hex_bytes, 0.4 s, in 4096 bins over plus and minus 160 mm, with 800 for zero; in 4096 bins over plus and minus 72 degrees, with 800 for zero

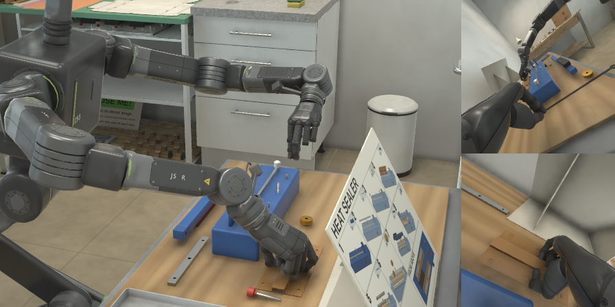R 108 743 1175, 7 99 16, 94 -1 -34, 9, tips 18 29 106, 19 64 108, 6 43 67, -10 40 59, -21 40 54. L 153 684 1622, -13 93 -35, 30 38 88, 0, tips 13 -42 124, 23 -48 125, 6 -53 125, -10 -42 60, -22 -41 54. Base. Camera 753, 0 39 92, 100 1 0

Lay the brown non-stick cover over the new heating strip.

8B67BA683800800800FFF7F47A182B7EE84B8337FF8077E280180F7E57F88147DD800800800800800800FFF800800800800800800800800800800800800800800800800800800
